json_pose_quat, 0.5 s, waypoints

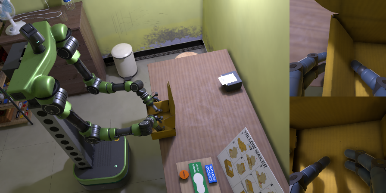R 605 -118 787, 43 26 -86, 16 -97 -21, 25, tips 0 -22 146, 12 21 147, -12 19 145. L 608 28 801, 58 1 -82, 6 -100 3, 41, tips 0 33 147, 12 -25 147, -12 -25 148. Base. Camera 705 -1131 2339, -10 63 -77, 99 -4 -16
{"right": {"position": [0.605, -0.118, 0.787], "rotation": [0.121, -0.964, -0.053, -0.232], "gripper": 0.025, "thumb": [0.000, -0.022, 0.146], "index": [0.012, 0.021, 0.147], "middle": [-0.012, 0.019, 0.145]}, "left": {"position": [0.608, 0.028, 0.801], "rotation": [0.005, 0.953, 0.036, 0.302], "gripper": 0.041, "thumb": [0.000, 0.033, 0.147], "index": [0.012, -0.025, 0.147], "middle": [-0.012, -0.025, 0.148]}, "base": [0.000, 0.000, 0.000]}

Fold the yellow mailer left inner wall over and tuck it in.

{"right": {"position": [0.604, -0.119, 0.774], "rotation": [0.124, -0.964, -0.052, -0.228], "gripper": 0.042, "thumb": [0.000, -0.023, 0.146], "middle": [-0.012, 0.052, 0.150]}, "left": {"position": [0.611, 0.029, 0.793], "rotation": [-0.003, 0.953, 0.038, 0.301], "gripper": 0.010, "thumb": [0.000, 0.018, 0.143], "index": [0.012, -0.018, 0.145], "middle": [-0.012, -0.017, 0.145]}, "base": [0.000, 0.000, 0.001]}
